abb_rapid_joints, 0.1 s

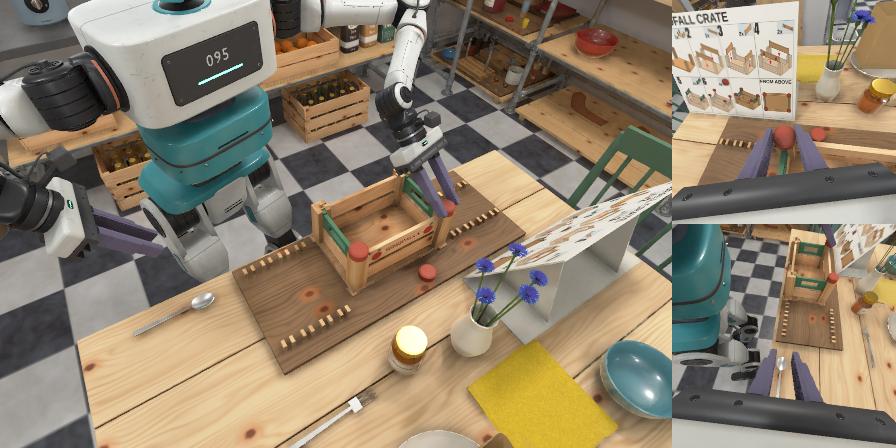R joints 103 116 -94 142 -61 76 -49, 249 -272 241, 15 55 -82, 96 -27 0, 27. L joints 85 60 -102 121 -146 61 78, 555 252 157, 70 -1 -71, -1 -100 0, 40. Torso joints 358. Base. Camera 774 -357 801, -43 47 -77, 73 68 1
T_ROB_R: MoveAbsJ [103.4,116.1,-94.5,142.0,-61.4,75.7,-49.1], vmax, fine, tool0;
T_ROB_R: g_MoveTo 27.2;
T_ROB_L: MoveAbsJ [84.6,60.5,-102.1,120.8,-146.2,60.8,78.3], vmax, fine, tool0;
T_ROB_L: g_MoveTo 39.7;
Set_torso [357.7];
Set_base [0.0,0.0,0.0];

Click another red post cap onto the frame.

T_ROB_R: MoveAbsJ [103.3,116.1,-94.5,142.0,-61.4,75.6,-49.1], vmax, fine, tool0;
T_ROB_L: MoveAbsJ [84.5,60.7,-102.0,121.1,-146.7,60.8,78.6], vmax, fine, tool0;
T_ROB_L: g_MoveTo 53.7;
Set_base [0.0,0.1,0.0];
